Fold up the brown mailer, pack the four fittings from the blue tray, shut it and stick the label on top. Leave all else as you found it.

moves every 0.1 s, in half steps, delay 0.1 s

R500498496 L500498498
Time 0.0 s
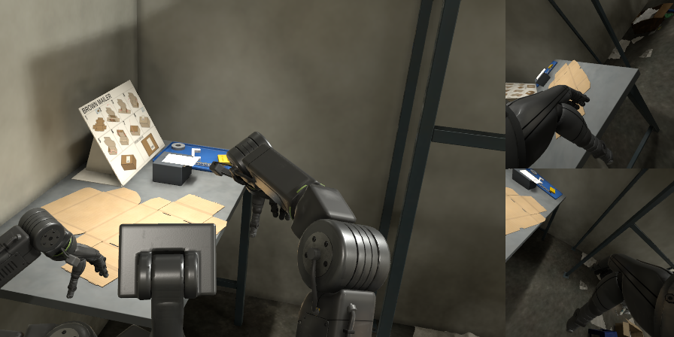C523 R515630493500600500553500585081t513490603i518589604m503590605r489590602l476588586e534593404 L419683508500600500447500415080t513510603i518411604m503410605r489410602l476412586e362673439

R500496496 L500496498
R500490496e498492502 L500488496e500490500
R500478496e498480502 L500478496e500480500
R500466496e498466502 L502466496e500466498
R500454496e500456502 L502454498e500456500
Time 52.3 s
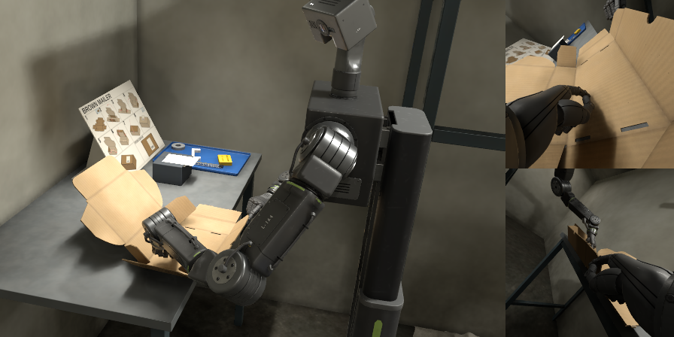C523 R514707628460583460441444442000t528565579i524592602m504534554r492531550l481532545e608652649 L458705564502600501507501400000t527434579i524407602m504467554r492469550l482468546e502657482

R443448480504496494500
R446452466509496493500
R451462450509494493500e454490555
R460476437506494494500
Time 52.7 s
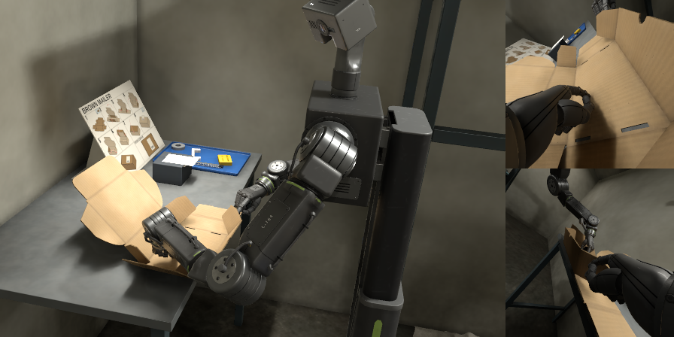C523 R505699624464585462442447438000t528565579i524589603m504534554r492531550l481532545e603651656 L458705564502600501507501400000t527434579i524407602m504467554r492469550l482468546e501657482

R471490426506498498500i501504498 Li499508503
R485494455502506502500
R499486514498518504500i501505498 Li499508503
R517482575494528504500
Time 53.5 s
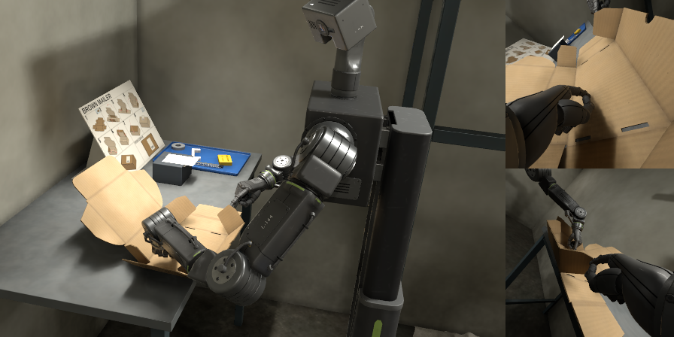C523 R505695631456584468432446451000t528565579i525595601m504534554r492531550l481532545e607648656 L458705564502600501507501400000t527434579i524407602m504467554r492469550l482468546e501657482

hold
hold
Ri500499500
Li499509502
hold
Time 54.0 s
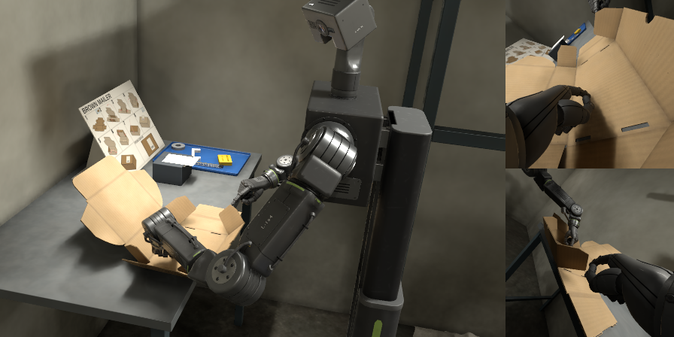C523 R506695634455584469431446453000t528565579i524592602m504534554r492531550l481532545e610647653 L458705564502600501507501400000t527434579i524407602m504467554r492469550l482468546e501657482

hold
R498502500
Li498510503
hold
Li498511503
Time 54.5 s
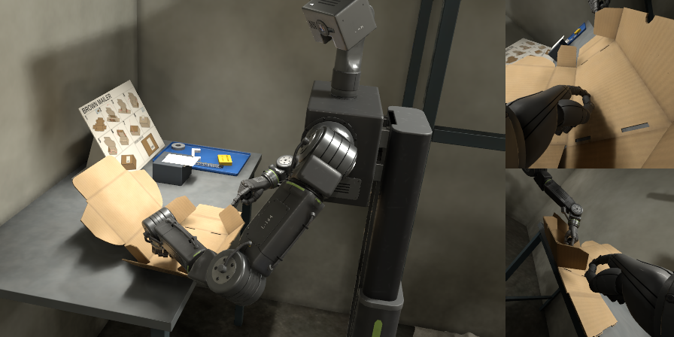C523 R506695634455584469431446453000t528565579i524592602m504534554r492531550l481532545e610648653 L458705564502600501507501400000t527434579i524408601m504467554r492469550l482468546e501657482

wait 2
R522540534498494504500 Li499510504
R542576561493488508500
R551606572489490513500 Li499511504
R542610561489496517500
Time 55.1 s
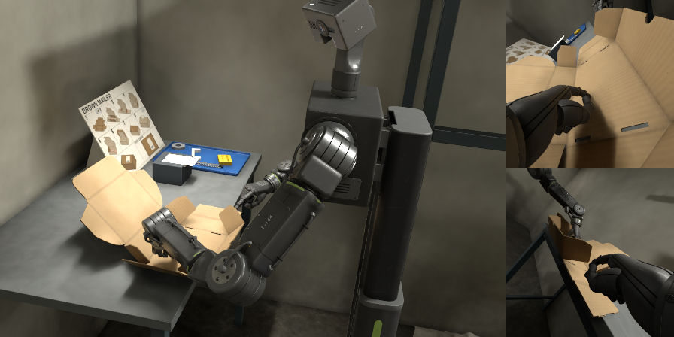C523 R510702639455582466434443451000t528565579i524592602m504534554r492531550l481532545e609650651 L458705564502600501507501400000t527434579i524407602m504467554r492469550l482468546e501657482

R515596537489508517500e455556459 Li499510503
R487576517489516517500
R464544505491522515500
R452514504493522512500
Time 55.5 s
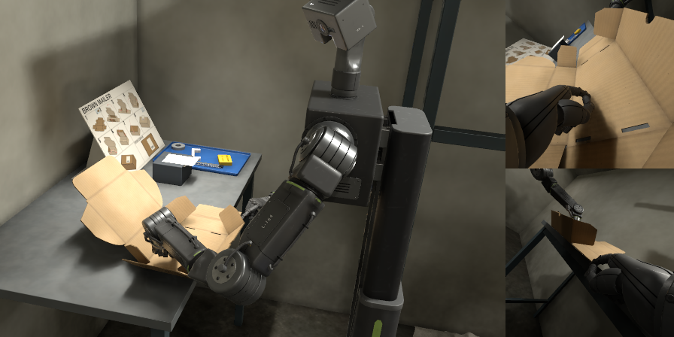C523 R512717646445574462439433458000t528565579i524592602m504534554r492531550l481532545e602660643 L458705564501600501507501400000t527434579i524408602m504467554r492469550l482468546e501657482

R457478507
R471450508500506500500
R484428505502500496500i500501500 Li499509502
R490414497502496494500e538460535
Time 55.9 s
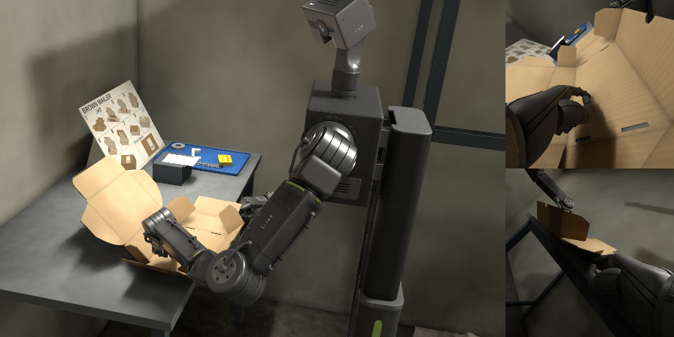C523 R505714647440572465438430464000t528565579i524592602m504534554r492531550l481532545e599663640 L458705564502600501507501400000t527434579i524408602m504467554r492469550l482468546e501657482

R491406481503494492500e541452543
R489406465503494490500 Li498510503
R484412449505494488500
R480418438505492490500
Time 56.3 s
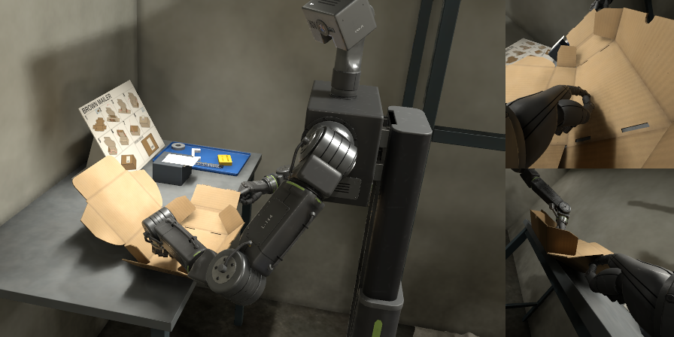C523 R504699644445576465435435461000t528565579i524592602m504534554r492531550l481532545e605656646 L458705564502600501507501400000t527434579i524408602m504467554r492469550l482468546e501657482

R477428430507492492500
R473440424509490491500i500502499
R470452418513486487500e461446595
R466464413517482483500i501503499e424430629
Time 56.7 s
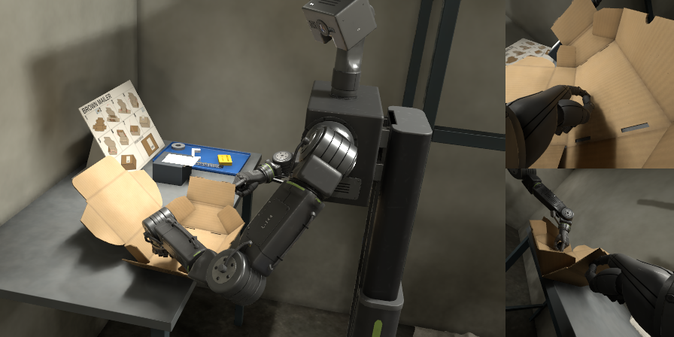C523 R501688633451580466433441455000t528565579i523591602m504534554r492531550l481532545e607649655 L458705564502600501507501400000t527434579i524408602m504467554r492469550l482468546e501657482

R469476409518482479500e399436625
R471488410518484477500e409492566 Li499511504
R473502410518490475500
R472514414520496473500i502501499 Li499510503
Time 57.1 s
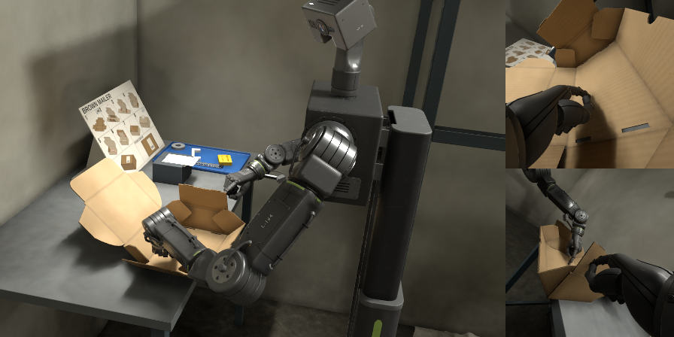C523 R496684618464589470432454443000t528565579i523593602m504534554r492531550l481532545e594640673 L457705564502600501507501400000t527434579i524408602m504467554r492469550l482468546e501657482

R474530420522500472500
R473542426524498472500i502500499
R477554436526496472500
R478560446524494474500i502500500 Li499509503
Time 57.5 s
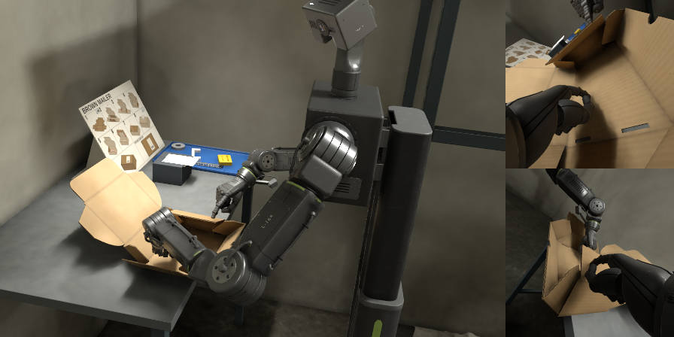C523 R492690605479596481427472437000t528565579i524594601m504534554r492531550l481532545e585656662 L458705564501600501507501400000t527434579i524408602m504467554r492469550l482468546e501657482

R487546465518496479500i502501500
R493522483i501498501
R505482508500498494500i501499501
R512446531492500497500t499498503i500498501 Li499510503
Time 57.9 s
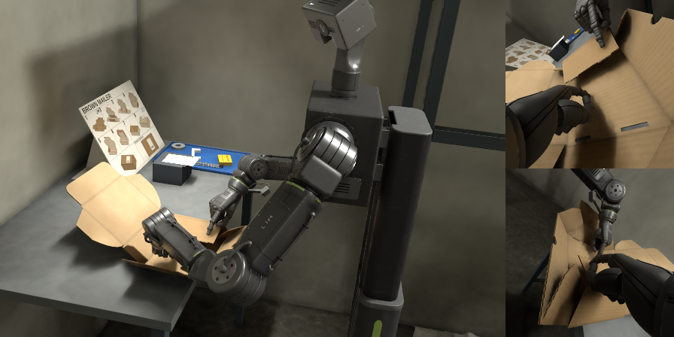C523 R491696600490599490426486434000t528567577i526595600m504534554r492531550l481532545e576664655 L458705564502600501507501400000t527434579i524407602m504467554r492469550l482468546e502657482

R519414547486500499500i500497501
R522400558482502501500i499495502e525444564
R520398558480502503500 L494512496
R510404549480504503500i499496502 L486512493i498510503
